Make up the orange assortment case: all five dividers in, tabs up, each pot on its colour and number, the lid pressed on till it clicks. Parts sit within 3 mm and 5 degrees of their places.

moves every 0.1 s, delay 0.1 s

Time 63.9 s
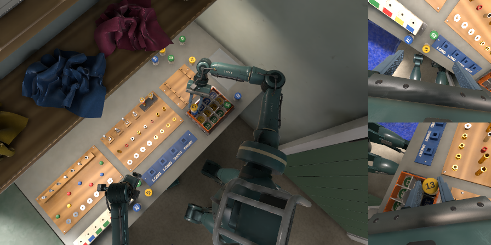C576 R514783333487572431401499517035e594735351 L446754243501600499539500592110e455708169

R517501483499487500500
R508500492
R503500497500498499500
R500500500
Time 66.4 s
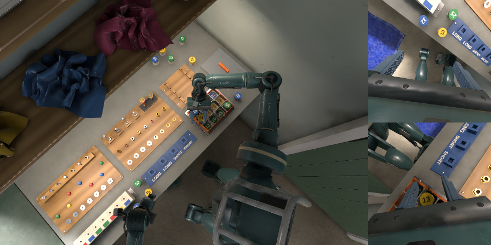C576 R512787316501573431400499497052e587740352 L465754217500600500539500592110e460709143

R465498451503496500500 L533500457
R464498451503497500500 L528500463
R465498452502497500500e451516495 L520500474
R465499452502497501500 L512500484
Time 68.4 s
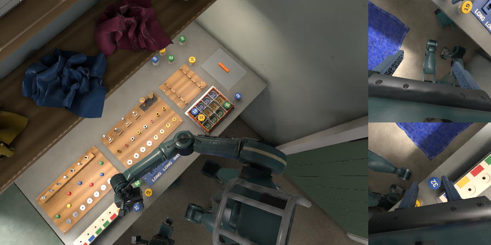C576 R442786218514585449404500473052e498745286 L478754200501600500539500592110e468712127

R498512502
hold
hold
hold
R500505500500500500492
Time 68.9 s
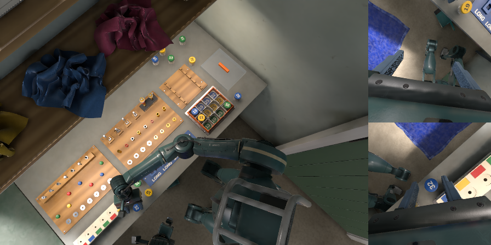C576 R442789218514585448404499473052e499747286 L478754200501600500539500592110e468712127

R500511500
R501516500
R501518500
R500514500
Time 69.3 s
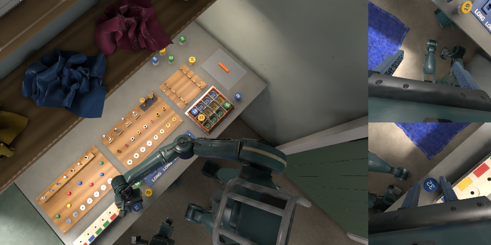C576 R442794218514584448404499473044e499750285 L478754200501600500539500592110e468712127

R500507499500500501486
R500502500
hold
hold
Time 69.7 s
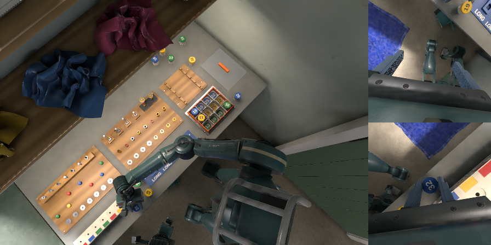C576 R442797218513585448404498473035e500750286 L478754200501600500539500592110e468712127

R500499500500500500493
R500492500500500500504
R500482500
R500467500
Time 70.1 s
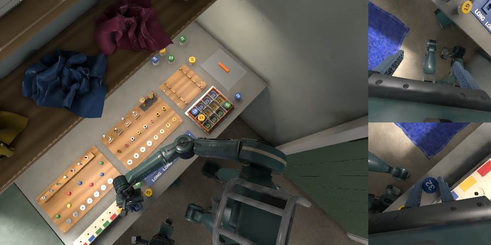C576 R442794218513585448404499473035e499749286 L478754200501600500539500592110e468712127

R500456500
R501451502
R505457507
R516473523500501500500
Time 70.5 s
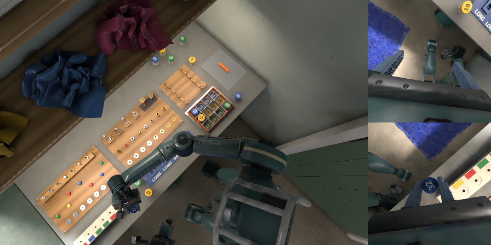C576 R443775219513585448404498473035e498740289 L478754200501600500539500592110e468712127

R527492540500502499500
R533502550499503499500
R534505551499503499500
R535505551500502499500
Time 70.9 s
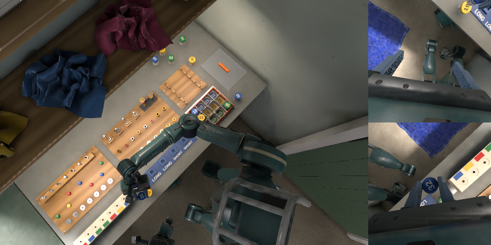C576 R455773238511584447403498478035e507744313 L478754200501600500539500592110e468712127

R536505553500502499500
R535505553500502500500
R535505552500503500500
R535505552500503499500
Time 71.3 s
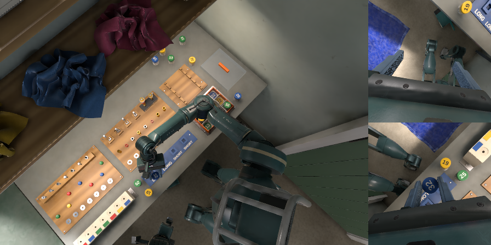C576 R470775260508584447402498481035e524748333 L478754200501600500539500592110e468712127

R535505552500502499500
R535505553500502499500
R536505552500502499500
R535505551500503500500
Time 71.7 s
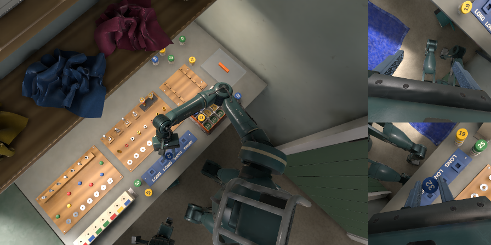C576 R485777282507584446401499485035e546748346 L478754200501600500539500592110e468712127

R535505552500503500500
R535504553
R534504552500502499500
R534504551500503499500
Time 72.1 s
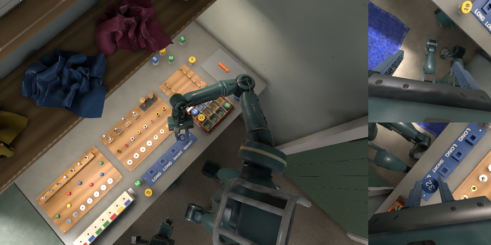C576 R499779304505584446401499489035e569744352 L478754200501600500539500592110e468712127

R534504551500503500500
R535504552501503500500
R534504552501502500500
R534504552500502500500
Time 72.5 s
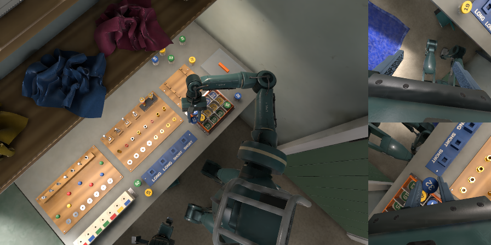C576 R514781326502584446400499493035e588737352 L478754200501600500539500592110e468712127

R534504551500503499500
R535504551500503499500
R534504551500503500500
R531504546
